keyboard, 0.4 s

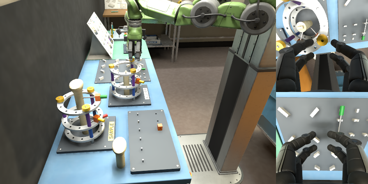R -36 490 1190, 0 100 0, 11 0 -99, 24, tips 18 -20 147, 18 20 146, -18 21 146, -18 -20 146. L -14 375 915, 0 100 0, 10 0 99, 38, tips 18 27 147, 18 -27 147, -18 -27 146, -18 27 146. Base. Camera 564, 0 54 84, 100 0 0

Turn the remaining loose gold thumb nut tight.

L> f12 x22 thumb 0 -12 0 index 0 12 0 middle 0 11 0 ring 0 -11 0
